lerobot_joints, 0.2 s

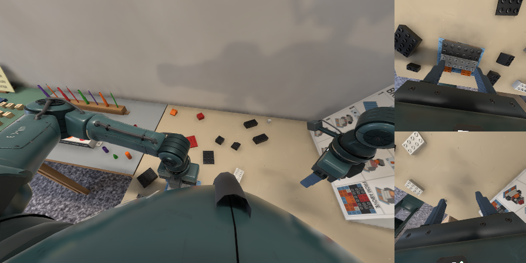R joints 107 72 -121 128 85 -75 7, 342 -290 151, 1 0 -100, 76 -65 1, 70. L joints 68 36 -99 129 62 -85 94, 279 97 67, 0 0 -100, -4 -100 0, 70. Torso joints 398. Base. Head 10 50. Camera 105 13 562, 63 11 -77, 17 -99 0
{"right_j1.pos": 107.0, "right_j2.pos": 71.8, "right_j3.pos": -120.8, "right_j4.pos": 128.4, "right_j5.pos": 84.6, "right_j6.pos": -75.1, "right_j7.pos": 6.7, "right_grip.pos": 64, "left_j1.pos": 67.7, "left_j2.pos": 35.8, "left_j3.pos": -98.8, "left_j4.pos": 128.9, "left_j5.pos": 62.4, "left_j6.pos": -85.2, "left_j7.pos": 93.5, "left_grip.pos": 63, "t1.pos": 398.5, "forward.pos": 0.0, "left.pos": 0.0, "turn_left.pos": 0.0, "pan.pos": 9.9, "tilt.pos": 49.9}

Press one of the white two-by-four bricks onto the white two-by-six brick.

{"right_j1.pos": 107.0, "right_j2.pos": 71.8, "right_j3.pos": -120.9, "right_j4.pos": 128.4, "right_j5.pos": 84.6, "right_j6.pos": -75.1, "right_j7.pos": 6.7, "right_grip.pos": 64, "left_j1.pos": 69.2, "left_j2.pos": 27.4, "left_j3.pos": -96.3, "left_j4.pos": 122.7, "left_j5.pos": 66.4, "left_j6.pos": -87.1, "left_j7.pos": 91.2, "left_grip.pos": 44, "t1.pos": 398.4, "forward.pos": -0.2, "left.pos": 0.0, "turn_left.pos": 0.0, "pan.pos": 9.8, "tilt.pos": 49.9}
